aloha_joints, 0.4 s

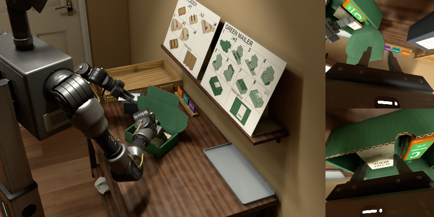R joints 16 15 -32 97 -26 -72 51, 553 -144 827, 52 8 -85, -16 99 -1, 74. L joints 22 14 -21 105 -57 -51 59, 566 68 946, 58 -51 -64, 59 80 -10, 45. Torso joints 840. Base. Camera -452 -1229 1969, 57 61 -55, 72 -69 0
[0.376, 0.244, -0.372, 1.840, -1.004, -0.886, 1.025, 0.41, 0.287, 0.262, -0.552, 1.689, -0.451, -1.249, 0.897, 0.67, 0.840, 0.000, 0.000, 0.000]

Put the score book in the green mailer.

[0.376, 0.244, -0.372, 1.839, -1.004, -0.886, 1.025, 0.41, 0.289, 0.275, -0.576, 1.672, -0.425, -1.224, 0.894, 0.58, 0.840, 0.000, 0.000, 0.000]
